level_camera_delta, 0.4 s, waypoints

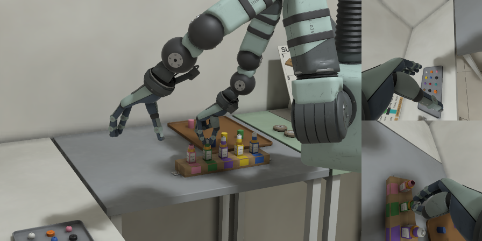R 78 554 1652, 0 100 0, -93 0 36, 6, tips 12 27 104, 20 44 106, 5 47 105, -8 36 47. L -86 391 1209, 0 100 0, 92 0 -38, 81, tips 13 10 103, 18 -89 104, 3 -89 105, -11 -90 102. Base. Camera 1444, 0 29 96, 100 0 0

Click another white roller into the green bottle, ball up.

R500505500500500499494t501510497i499495498m500495498r500499501 L500500501 B500500501
